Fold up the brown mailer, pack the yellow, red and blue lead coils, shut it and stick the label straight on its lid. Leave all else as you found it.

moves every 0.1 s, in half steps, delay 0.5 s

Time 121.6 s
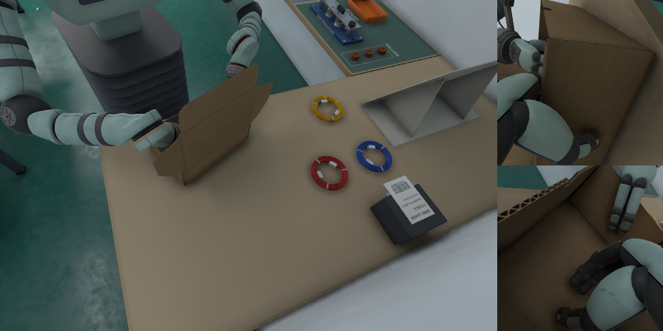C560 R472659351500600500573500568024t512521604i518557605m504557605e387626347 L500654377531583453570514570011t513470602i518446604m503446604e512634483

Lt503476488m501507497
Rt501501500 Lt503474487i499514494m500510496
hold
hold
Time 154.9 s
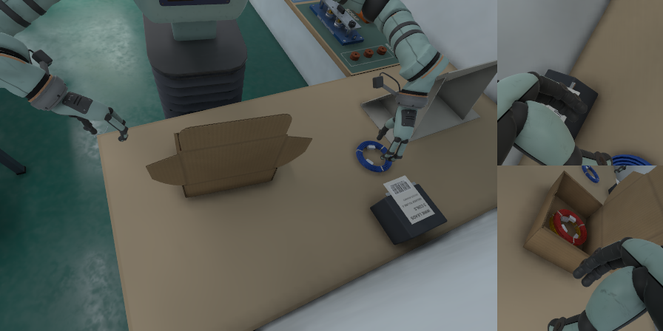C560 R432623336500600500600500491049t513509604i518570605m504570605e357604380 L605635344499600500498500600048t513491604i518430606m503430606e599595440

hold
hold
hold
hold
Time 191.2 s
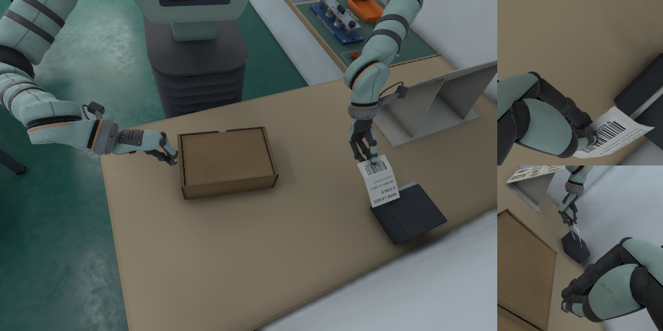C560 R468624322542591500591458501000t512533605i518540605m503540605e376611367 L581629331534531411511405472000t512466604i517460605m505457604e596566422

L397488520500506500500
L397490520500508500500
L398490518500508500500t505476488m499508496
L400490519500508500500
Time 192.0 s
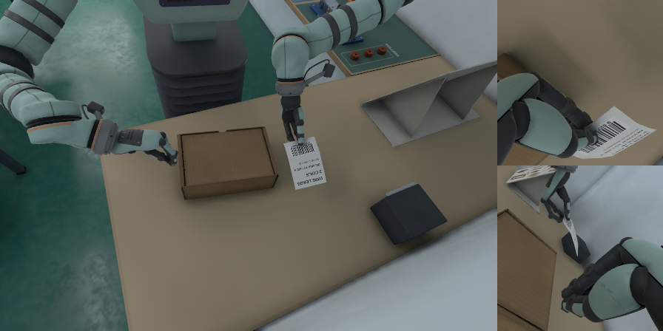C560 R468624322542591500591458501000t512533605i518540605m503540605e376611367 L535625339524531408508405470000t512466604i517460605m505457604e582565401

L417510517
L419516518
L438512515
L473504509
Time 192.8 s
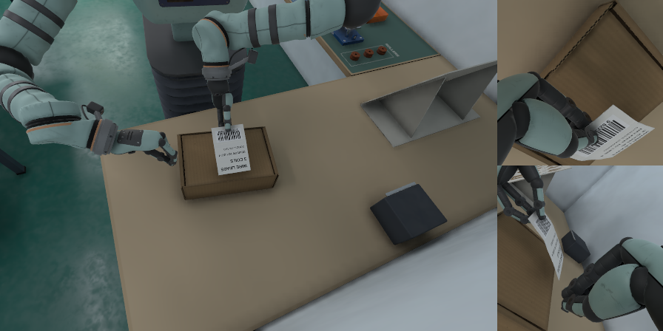C560 R467624322543591500590457501000t512533605i518540605m503541605e376611367 L493627346518530407507405470000t512466604i517460605m503458604e550566380

hold
hold
L503498503
hold
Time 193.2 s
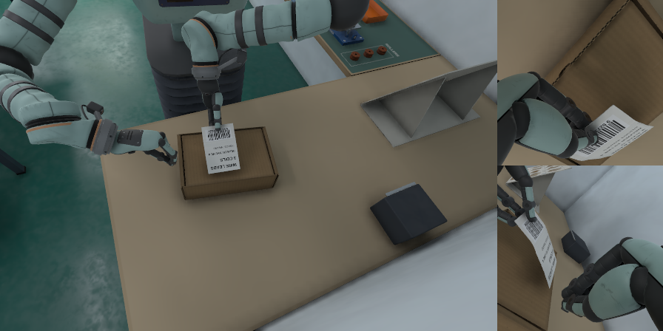C560 R468624322542591500591458501000t512533605i518540605m503541605e376611367 L492627347518531407507405470000t512466604i517460605m503458604e550566380

hold
hold
hold
hold
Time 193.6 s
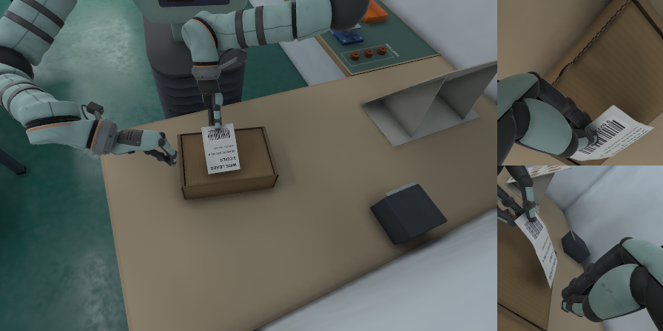C560 R467624322543590500590457501000t512533605i518540605m503541605e376611367 L491627347518531407507405470000t512466604i517460605m503458604e550566380

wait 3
Rt501503498
hold
Rt501504498
R521502506 L501502504498500506500
R557512513 L501510504498498514500
R582518518i500499499 L503516503498498516500
R589518517 L503520503497500510500
R584522518 L501520504
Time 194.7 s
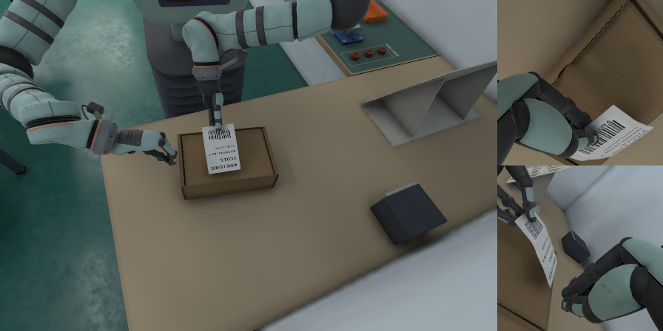C560 R468624322543590500590457501000t512533604i518541605m503541605e376611367 L492627347518531407507405470000t512466604i517460605m503458604e550566380

R576528516 L499520504
R557534513 L499514504
R527542509i500501500 L499504502
R507540504
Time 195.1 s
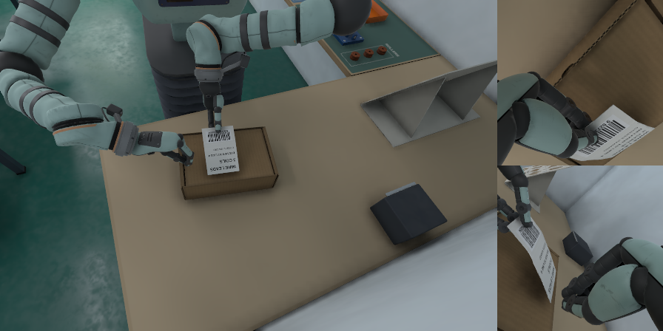C560 R478627324542591500591458501000t512533604i518541605m503541605e383613365 L492630347517531406515405471000t512466604i517460605m503458604e553570381

R501530502t500504499
R499516502
R499510502t500504499i500499499m500499499
Rt501508497i500494497m501496498
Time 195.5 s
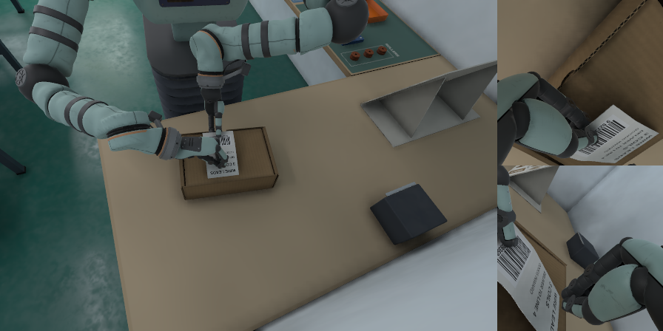C560 R495635327542591500591458501000t512533604i518540605m503541605e396619363 L492635347516531406516405472000t512466604i517460605m503458604e553574381

Rt502511495i499492496m501495497
hold
Lt502487495i499509496m501504498
Rt502511496 Lt500499500i500499500m500501500
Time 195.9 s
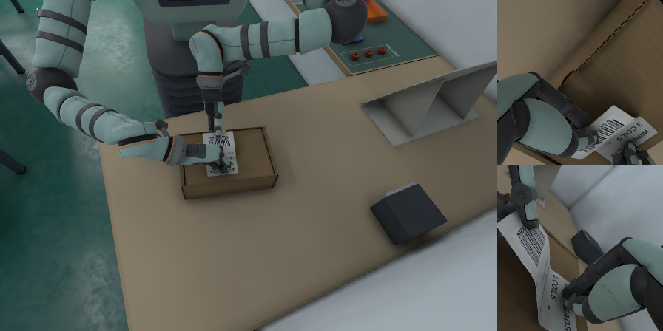C560 R495640327543590500590457501000t512536603i518541605m503541605e396621365 L491635347516531406516405472000t513466604i517460605m503458604e553574381

Ri498494497 Lt500501500m500499500
Lt500501500i500498500m499498500
Rt503511496i498493497 Lt500502499i500498500m500497499
Lt500502499i500497500
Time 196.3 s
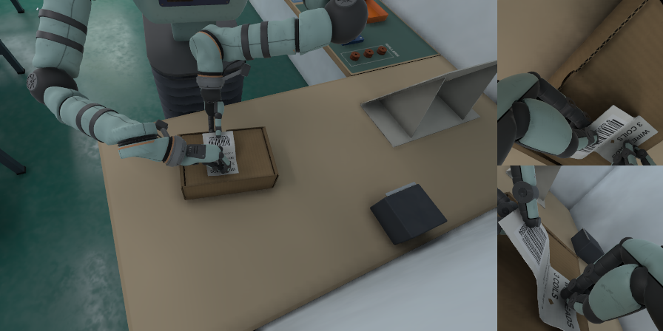C560 R495640327543590500590457501000t511538602i519539604m504541605e396621365 L492635347516531406516405472000t513466604i517460605m503458604e553574381

Lt500508500i500486501m500491501
Rt503511496i498490496 Li500484500
Lt501505500i500484499m500493501
Lt501502500i500493499m500496500
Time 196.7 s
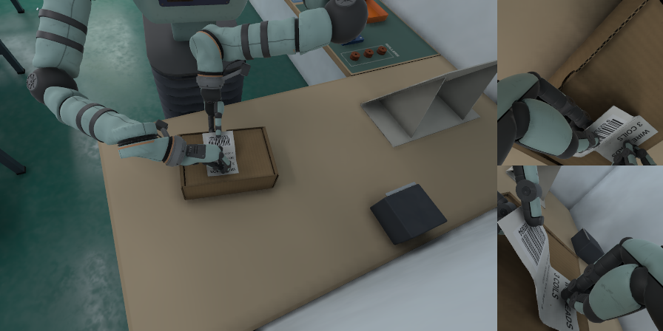C560 R495640327543590500590457501000t511538602i518540605m504541605e396621365 L491635347516531406516405472000t512469605i517458605m503456604e553574381

Li500501500m500497500
Rt504512495 Lm500497501
L499496512i500504501
L496492530
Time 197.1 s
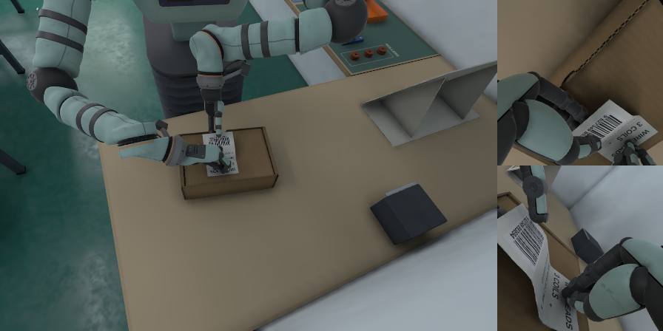C560 R495640327543590500590457501000t511539602i517541605m504542605e396621365 L492635347516531406516405472015t512475604i517446605m503448605e553574381

L499486541503494505500
L513480543507484512500m500501500
R500506508 L533474533513472522500m500502500
R496506522 L550468522516460533500
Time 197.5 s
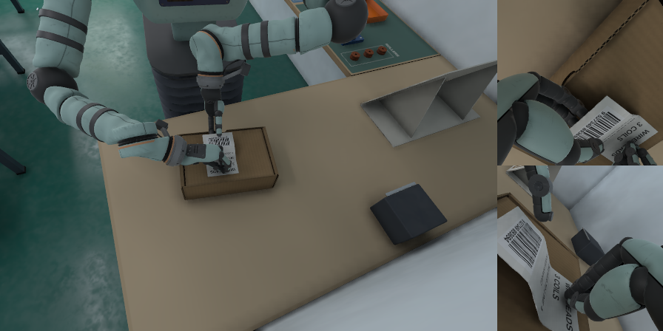C560 R495640327543590500590457501000t510539603i515542605m504542605e396621365 L492634348516531406516405472019t513476604i517444605m503445605e553574381

R495506536 L560468516519454538500
R494506546 L562466514521454539500
R491506549 L563466513521452539500
R491504549 L563468513521452537500
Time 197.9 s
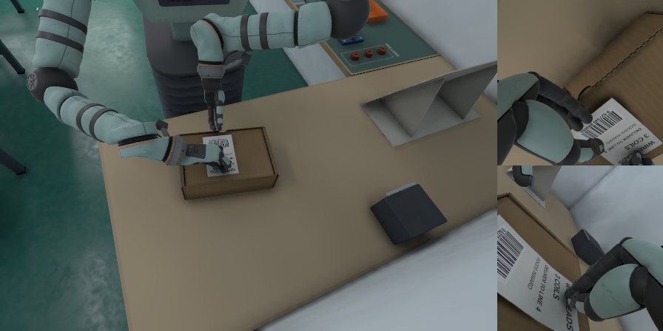C560 R495640327543590500590457501000t510539602i515542605m504542605e396621365 L492632355520534408522407470019t513476604i517446605m503444606e554571381

R491504549 L564472507521454537500
R491506549 L565478503521452539500
R492502547 L566482499519452538500
R492498547 L566488495519454536500
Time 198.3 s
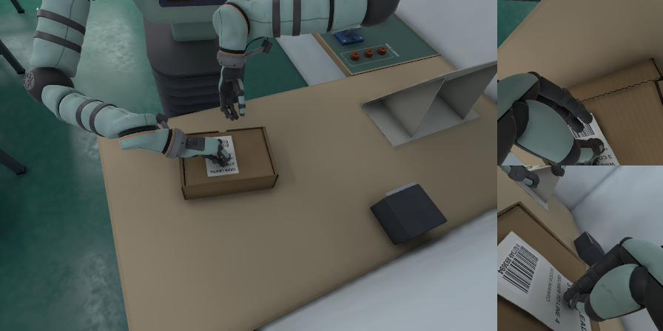C560 R494640334543590499590457501000t508539602i515539604m504544606e391623368 L507625360537557426559425472018t513476604i517446605m503446606e575566394

R493478535 L566490493521454537500
R495448517e497482487 L566490493521452539500
R498448506e503480482 L566492493521452539500
R499472502e503488490 L568494493521454537500
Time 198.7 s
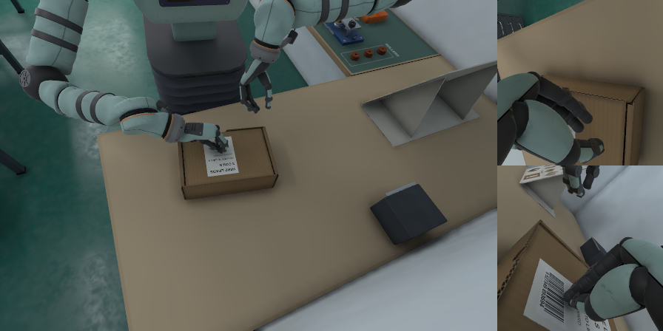C560 R492641344543590499590457501000t508539602i515539604m504544606e386624372 L521621362539578452586450489018t513476604i517446605m503446606e590564411

L566494493519454536500
L566492493519452538500
L551494495515464529500
Rt506508497i502494498m500493497 L523496498507484512500
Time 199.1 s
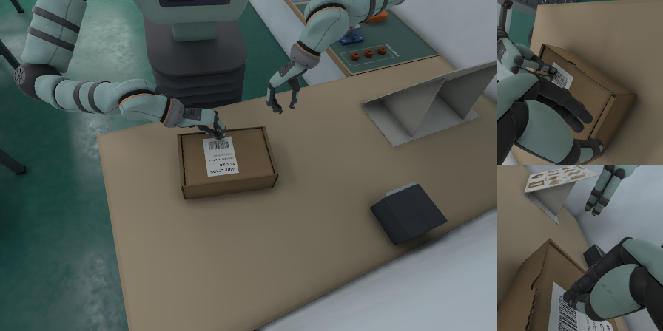C560 R491634350542591500591458501000t508539602i515539604m504544606e385622370 L536619361526594478596477517018t513476604i517446605m503446606e597564426

Rt504500500i503500500m499497498
R498498501t503498500i503501501m499498499
hold
hold
